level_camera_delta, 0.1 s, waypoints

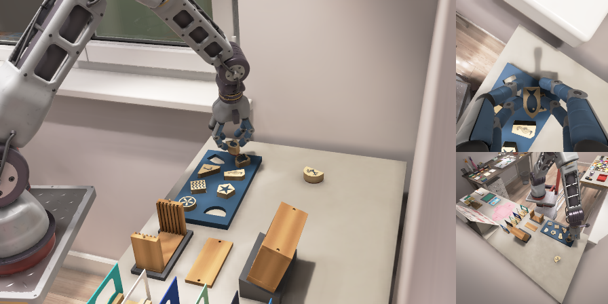R -33 711 1202, -4 96 26, 97 -3 25, 23, tips 19 -19 147, 18 20 147, -18 21 147, -18 -22 147. Base. Camera 785, -3 53 85, 100 6 0

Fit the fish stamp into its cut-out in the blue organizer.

R455510500507457506499i500500499m500494498r500507498 B500500500
